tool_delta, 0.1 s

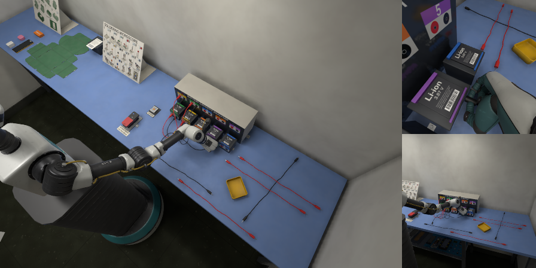R 39 1183 598, 4 88 47, 81 25 -53, 0, tips 14 37 104, 18 57 108, 7 45 63, -10 43 55, -22 42 51. Base. Camera 1207, -2 87 49, 100 3 0

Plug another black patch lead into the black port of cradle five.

R506499498500506499500t507521487i505478483m500500500r500500500l500500500 B500500500
